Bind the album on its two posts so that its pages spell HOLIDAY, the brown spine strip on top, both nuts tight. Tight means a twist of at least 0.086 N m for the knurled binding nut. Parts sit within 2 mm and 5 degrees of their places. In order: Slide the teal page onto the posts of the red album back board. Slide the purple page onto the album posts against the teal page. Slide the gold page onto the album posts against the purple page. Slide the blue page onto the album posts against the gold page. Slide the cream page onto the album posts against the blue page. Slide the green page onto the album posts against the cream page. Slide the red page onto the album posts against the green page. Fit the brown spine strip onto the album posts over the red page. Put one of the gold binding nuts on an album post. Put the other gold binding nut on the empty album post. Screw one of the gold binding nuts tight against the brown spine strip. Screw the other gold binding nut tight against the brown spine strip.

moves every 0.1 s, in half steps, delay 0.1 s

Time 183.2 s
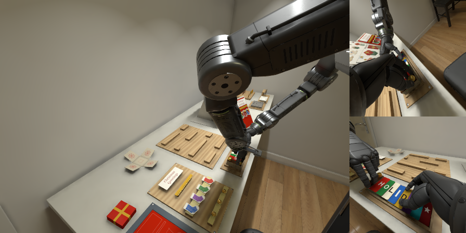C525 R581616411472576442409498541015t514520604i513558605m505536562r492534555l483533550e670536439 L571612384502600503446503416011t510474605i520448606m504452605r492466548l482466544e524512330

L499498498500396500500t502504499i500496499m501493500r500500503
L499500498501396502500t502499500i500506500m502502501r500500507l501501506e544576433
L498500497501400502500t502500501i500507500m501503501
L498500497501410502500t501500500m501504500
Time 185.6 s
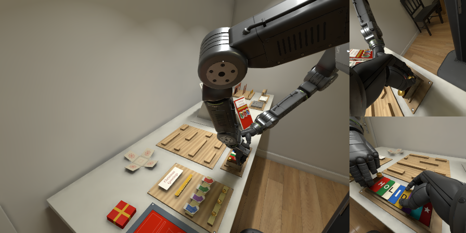C525 R581616411472576442409497541014t514520604i513558605m505536562r492534555l483533550e670535439 L571612384503600502418504442006t516471604i520453605m505451605r492465547l482465543e525508338

L498498501500492500500t495492497i499506498m500505498r500499500
L499498498500478500500t505499500i500501500m499500500r500501500
L499498498500456500500t508500500i500499500m499499500r500501501
L502498499500432500500t506501500i499499499m500498500
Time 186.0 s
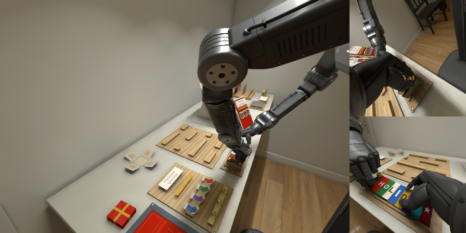C525 R581616411472576442409498541015t514520604i513558605m505536562r492534555l483533550e670536439 L571612384503600502423504436010t512473604i520451606m505451606r492465547l482465543e525509337

L502498499500412500500t503501499i499499499m500498499e498548420
L501498497500402500500t501501500i499498500m500497500
Rt488497500 L501500497501398502500t499504500i500493500m500495500r500500502l500501503
L501500497501398502500t497504500r500499504e540576423
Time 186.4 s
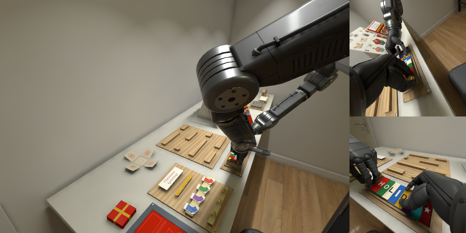C525 R581616411472576442409498541015t514520604i513558605m505536562r492534555l483533550e670536439 L571612384502600503468503405014t516475604i519449606m505448605r492466548l482465543e524516324

L501500497501400502500t496496501i501506500m500505500r500500507l501502507
L502500499501406502500t497495501i500505500m500505500
L502500499501426502500i500506500m500505500r500501504e548552478
L502500499501458502500t500496500i500504500m500506500l500500501
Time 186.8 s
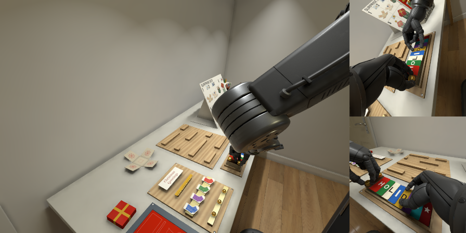C525 R581616411472576442409498541014t514521605i513558605m505536562r492534555l483533550e670535439 L570612384499600503528503404012t512474605i520450606m505450605r492466555l482468550e532529312

Lt501495499i499504499m500503499
Lt502487496i498507497m500506497r500500498l500499499
Rt488496499 L502500499502508499500t502482494i498508497m499506496l501500498
L502500499502522499500t502483494i498508497r500500497l501500498
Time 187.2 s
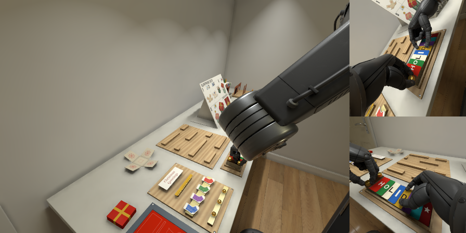C525 R581616411472576442409498541014t514521605i513558605m505536562r492534555l483533550e670535439 L571612384498600503539503408009t512473605i520451606m506452605r492466555l482467550e536533311

L500498500500548500500t502483494i498510497m499507497l501500498
Rt488496500 L500498500500580500500r500500498l500500498e451444527
L501498502500608500500t501483494i498511496m500508497r500500498l500500498
L501500502500626500500t500480492i498512495r500500498l500500498
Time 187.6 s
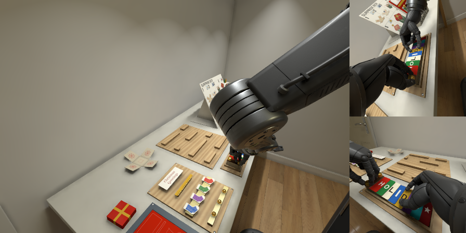C525 R581616411472577442409497541015t514520604i513558605m505536562r492534555l483533550e670535439 L571612384499600504505504400008t514472605i520451606m504453605r492466552l483467547e531528313

L500498500499628498500t500478491i498512495m500508496r500500498l500500498
L500496500499618498500r500500498
Rt489496499 L499496498499594498500t496478491i498512495r500500498l500499498
L500496500498568501500r500499498
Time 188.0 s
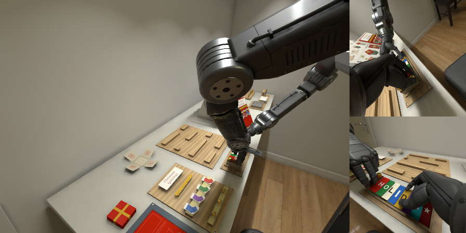C525 R581616411472576442409498541015t514520605i513558605m505536562r492534555l483533550e670535440 L571612384502600503435504424005t519470604i520451606m504455604r492467550l482467545e524513329

L501496497498542501500t491480492i497514495m501505497
L502496499
Lt488482492i497515494r499499499l500499499
Lt487483492i497514495
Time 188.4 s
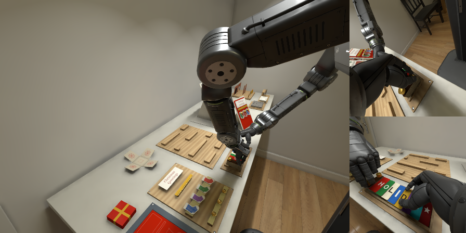C525 R581616411472576442409498541015t514519604i513558605m505536562r492534555l483533550e670535439 L570612384502600502419503442003t521468604i520450606m504455604r492466548l482466544e525508338

Rt488497500
Lt486482492i496515494r500499499
L503498498500494500500t495491497i498508497m500503498r500499500
L503496498499480498500t501500500i501500500m500500499r500501500
Rt488497499 L503496498499456498500t500501500i500499500m500499500r500501500
L503498498500430500500t499501500i500498500m500498500
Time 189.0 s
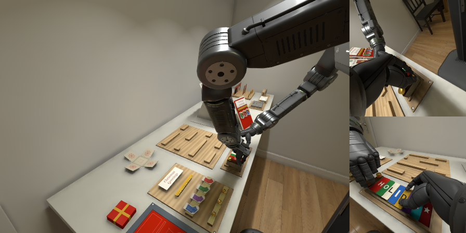C525 R581616411472576442409498541015t514520605i513558605m505536562r492534555l483533550e670535439 L570612384502600502421503438004t521469604i521450606m504455604r491465547l482465543e525509337

L503498498500412500500t499501499m500497500e498552413
L502498496500402500500t499501499i500497500m500497500e512564406
L501500497500398500500t496505499i500494499m500491500r500500503l500502502
L499500498501394502500t493507500i499496499m501491501r500501503l500502504e543580419
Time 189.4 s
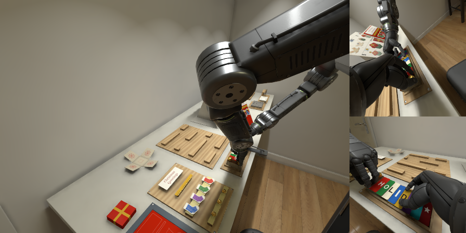C525 R581616411472576442409498541015t514520604i513558605m505536562r492534555l483533550e670535439 L571612384502600503459503409010t521472604i521448606m504452604r492466547l482465543e524516324

L499500498501398502500t492497500i499508499m502498501r500501508l500502507
L499500498501404502500t495496501i499506500m501499501
L499500498501424502500i499506500m501499500e549552477
L501500497501456502500t500501500i499506500m500498500
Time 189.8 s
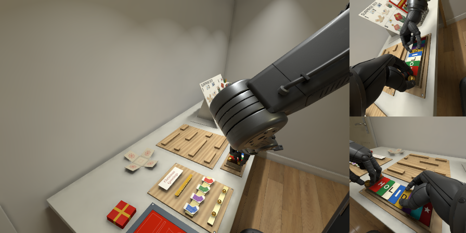C525 R581616411472576442409498541015t514520604i513558605m505536562r492534555l483533550e670536440 L571612384500600503521503402014t513475605i521450606m505446605r492467554l482468549e532530312

L499500498501482502500t500497499i500502499m500501499
Lt501491497i499504498m500505498r500499499l501499499
L499500498500506500500t501488496i499504497m500506498r500500497l501500498
L499500498500522500500t501489497
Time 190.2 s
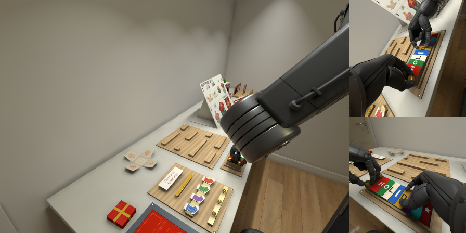C525 R581616411472576442409497541015t514520604i513558605m505536562r492534555l483533550e670535439 L571612384499600503539503408012t513474605i520451605m505446605r492466555l482468550e536533311

L500498500500548500500t501489497i498506498m500503500r500500498l501500498
L498498501500578500500t501487496i498508497m499504499r500500498l501500498e450446526
L498498501500598500500t501485495i498509497r500500498
L497498499500604500500t500483494i498509497m500505498r500500498l500500498
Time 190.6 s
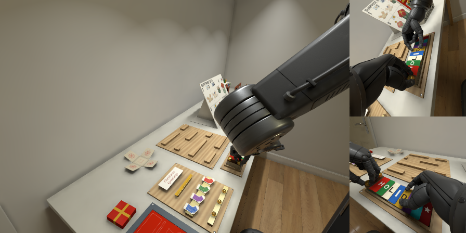C525 R581616411472576442409497541014t514520604i513558605m505536562r492534555l483533550e670535439 L571612384499600503514503401009t513472604i520451605m505450604r492466552l483467547e532529312

Rt488496500 L496498501500590500500t499481493i498509497m500506497r500500498l500500498
L496498501500566500500t499481492r500500498
L497498499499540498500i499510496r500500498l500499498
Lt496482493r500499498
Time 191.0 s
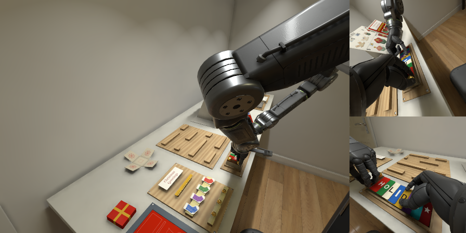C525 R581616411472576442409498541014t514521605i513558605m505536562r492534555l483533550e670536440 L571612384501600504459504409006t516470604i519452605m505450603r492467550l482467545e524517322

L498500501
L498500501500502500500
Rt488495499 Lt494484493i498507497m500507497r500499499l500499499
hold
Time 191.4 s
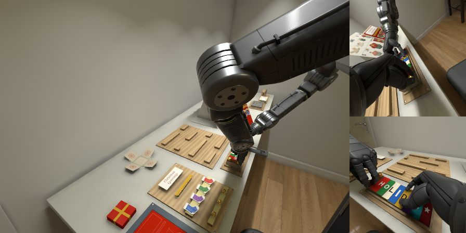C525 R581616411472576442409498541014t514521605i513558605m505536562r492534555l483533550e670536440 L571612384502600503452503412005t517469604i521454605m504450604r492466548l482466543e524515325

L498500501500496500500t496492497i499504499m500504499
L498498501500486500500t501500500i501500500m501500500r500501501l500501501e502506492
L499498503500472500500t500501500i500499500m500499500
L499500503501454502500t500501500i500498500m500498500
L500500500500440500500t499501500i499498500m500497500
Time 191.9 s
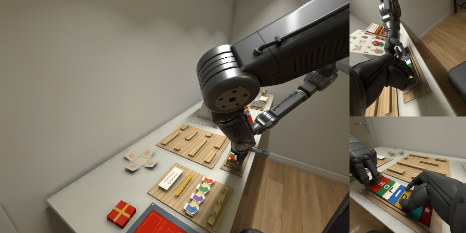C525 R581616411472576442409497541015t514520604i513558605m505536562r492534555l483533550e670536439 L571612384502600503459503409008t517472604i521452605m505449604r492466548l482466544e524516323

L501500497500434500500t499501500i500497500m500497500e528550448
L501500497500432500500t499501499i500497500
L502500499501432502500t500501499m500501500
L502500499501434502500t496496500i499504500m501502501r500500507l501501506e542548472
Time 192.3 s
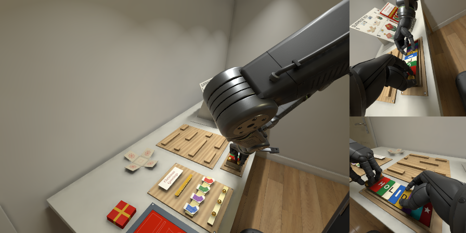C525 R581616411472576442409498541015t514520604i513558605m505536562r492534555l483533550e670535439 L570612384501600503498503400014t517474604i521449605m504446604r492466549l482467544e529525314

L502500499501438502500t496497500
L502500499501452502500t497499500m501503501l500500505
L502500499t498502500i499499500m500504501
L502500499500490500500t499502500m500504500
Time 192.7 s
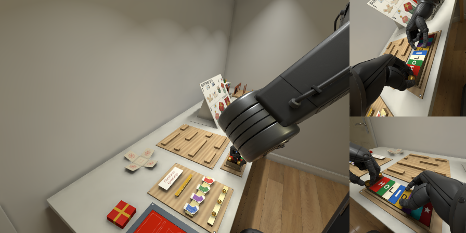C525 R581616411472576442409497541015t514520604i513558605m505536562r492534555l483533550e670535439 L571612384499600503535503407011t513473604i521451606m505448605r492466555l482468550e536533310

Rt488495500 Lt500496499i499503499m500501499
L501500497500508500500t501488497i499508498m499504497r500500498l500500498
L501500497500524500500t501487497l501500498
L500500500500550500500t501487496i499508497m500506497r500500497e464466511
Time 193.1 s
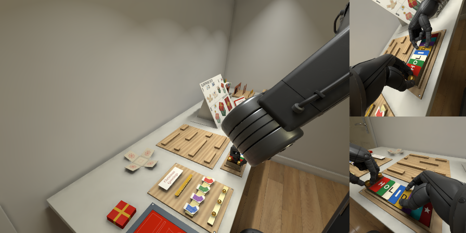C525 R581616411472576442409498541015t514520604i513558605m505536562r492534555l483533550e670535439 L571612384499600503538503408010t513473604i520451605m505450605r492466555l482467550e537534310

L500500500500580500500i498509497l501500498
L500498500500606500500t501487496r500500498e436420556
L500498500500624500500t500484494i498508497m499507497r500500498l500500498
L497498499500628500500t499482493i498508497m499508497r499500498l500500498
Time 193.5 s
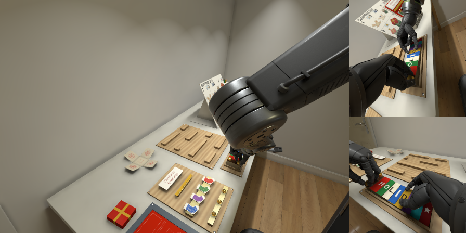C525 R581616411472577442409497541014t514520604i513558605m505536562r492534555l483533550e670535439 L571612384500600504495504400008t515472604i520453605m505450604r492466552l483467547e529525314

L494498499499618498500m499509496r499500498
L493498500499594498500t496483493i499505498m500509496r500500498l500500498
L492498503498566501500t494485494i499505498m500510495r500499498
L494498502498540501500
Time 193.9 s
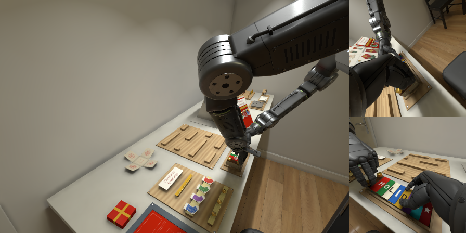C525 R581616411472576442409497541014t514521605i513558605m505536562r492534555l483533550e670536439 L571612384503600503430504429001t519467603i519456604m504451604r492467550l482467545e524511332

L495498503498520501500t496486494i499507497m500509496r500499499l500499499
hold
hold
Rt489494500 Li498508497r500499499l500499499
